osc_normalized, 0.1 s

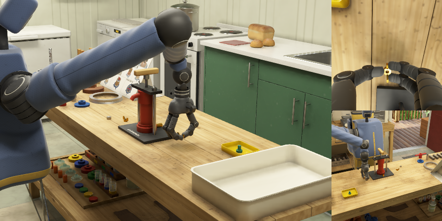R 688 -224 28, -1 0 -100, -100 -6 1, 7, tips 0 -17 158, 15 11 160, -15 13 160. Camera -332 -1966 742, 46 84 -28, 88 -48 0

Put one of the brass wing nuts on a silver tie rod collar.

[-0.009, 0.015, 0.147, 0.000, 0.000, 0.000, 1.00, 0.000, 0.000, 0.000, 0.000, 0.000, 0.000, 0.000, 0.000, 0.000]
